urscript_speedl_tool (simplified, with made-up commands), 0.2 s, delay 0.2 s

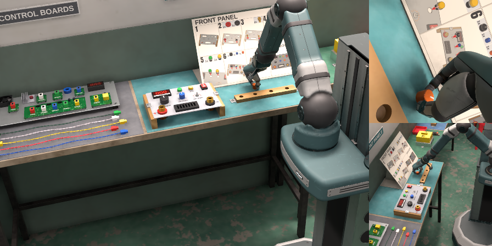R 231 1100 1888, 24 96 15, -53 0 85, 8, tips 15 31 124, 15 64 125, 7 45 62. Base. Camera 1117, -4 56 83, 100 6 0

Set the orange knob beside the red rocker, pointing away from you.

speedl(in_tool([0.000, -0.002, -0.001, -0.16, -0.36, -0.32]), a=5)
rq_move(255)
set_thumb([0.000, 0.000, 0.000])
set_index([0.000, 0.000, 0.000])
set_middle([0.000, 0.000, 0.000])
set_base([0.000, 0.000, 0.00])
